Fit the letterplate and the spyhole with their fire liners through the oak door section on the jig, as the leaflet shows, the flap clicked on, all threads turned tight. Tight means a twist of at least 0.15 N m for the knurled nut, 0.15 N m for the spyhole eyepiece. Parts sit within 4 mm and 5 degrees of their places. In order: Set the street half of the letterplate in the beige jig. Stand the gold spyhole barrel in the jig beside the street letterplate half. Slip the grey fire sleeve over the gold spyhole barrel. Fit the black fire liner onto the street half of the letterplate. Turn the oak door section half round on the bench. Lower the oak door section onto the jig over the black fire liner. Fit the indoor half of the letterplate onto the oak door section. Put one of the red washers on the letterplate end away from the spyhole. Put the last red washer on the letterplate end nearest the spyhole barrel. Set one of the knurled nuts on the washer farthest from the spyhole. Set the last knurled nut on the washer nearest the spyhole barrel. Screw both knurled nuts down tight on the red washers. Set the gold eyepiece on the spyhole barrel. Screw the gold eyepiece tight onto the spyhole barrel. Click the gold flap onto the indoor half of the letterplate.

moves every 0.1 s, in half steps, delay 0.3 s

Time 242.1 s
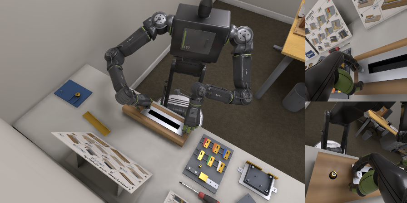C555 R496726397501600501585499552038t515522624i524572625m507577627r490540566l479539560e455685450 L551727370499600501523500597038t514478624i523422626m507428625r490460566l479461559e629706404

R528498540 L511496459i500499500
R497496545 L536498478
R482496544 L550498490m500499500
R474498541t504503500i500501500 L552498495
R462500512t504505500 L543500521t494496499e540504507
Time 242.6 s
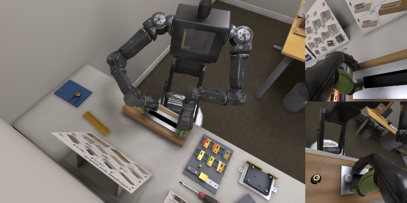C555 R504726396500600500586500552035t515522624i523572626m506571625r490540566l479539560e458686448 L544727364499600501524499597034t515478624i524429625m506429625r490460566l479461559e622704402

R454498478t501502500 L523500549t498497500e524508510
R476498462 L493500544t500499500
R507498460t500499500 L464498524t501500500
R525498457 L449498517
R529498460 L451500512i501507500
